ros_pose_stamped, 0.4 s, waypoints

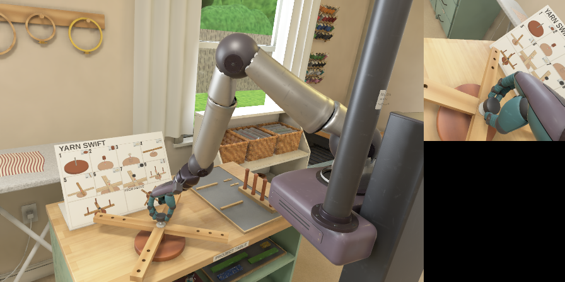R 395 377 894, 0 0 -100, 66 75 0, 25, tips 15 28 124, 24 67 125, 6 68 125, -10 42 56, -22 41 51. Camera -418 611 1479, 85 -40 -35, -40 -91 9
pose: {position: {x: 0.3950, y: 0.3774, z: 0.8937}, orientation: {x: -0.355, y: -0.935, z: -0.001, w: 0.000}}
gripper: {position: 0.0246}
thumb: {thumb_x: 0.0149, thumb_y: 0.0276, thumb_z: 0.1239}
index: {index_x: 0.0235, index_y: 0.0669, index_z: 0.1254}
middle: {middle_x: 0.0059, middle_y: 0.0675, middle_z: 0.1253}
ring: {ring_x: -0.0104, ring_y: 0.0421, ring_z: 0.0560}
little: {little_x: -0.0219, little_y: 0.0413, little_z: 0.0509}

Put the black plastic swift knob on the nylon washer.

pose: {position: {x: 0.3948, y: 0.3776, z: 0.8831}, orientation: {x: -0.355, y: -0.935, z: 0.000, w: 0.000}}
gripper: {position: 0.0098}
thumb: {thumb_x: 0.0165, thumb_y: 0.0536, thumb_z: 0.1149}
index: {index_x: 0.0216, index_y: 0.0532, index_z: 0.1213}
middle: {middle_x: 0.0057, middle_y: 0.0530, middle_z: 0.1199}
ring: {ring_x: -0.0106, ring_y: 0.0423, ring_z: 0.0559}
little: {little_x: -0.0213, little_y: 0.0409, little_z: 0.0511}
